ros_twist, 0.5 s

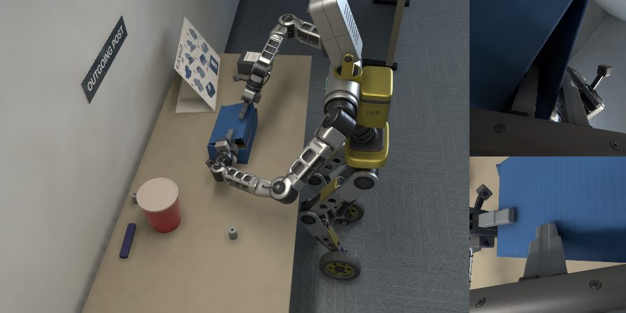R 453 25 158, 33 50 -80, 1 -85 -53, 0. L 478 108 123, 0 -100 -1, 34 -1 94, 20. Base. Camera 40 1435 1501, 21 -64 -73, -97 -22 -8

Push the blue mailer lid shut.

right_twist: {linear: {x: -0.009, y: 0.001, z: -0.025}, angular: {x: 0.00, y: 0.00, z: 0.00}}
right_gripper: {position: 0.000}
left_twist: {linear: {x: -0.002, y: 0.147, z: 0.000}, angular: {x: 0.00, y: 0.01, z: 0.00}}
left_gripper: {position: 0.020}
cmd_vel: {linear: {x: 0.000, y: 0.000}, angular: {z: 0.000}}
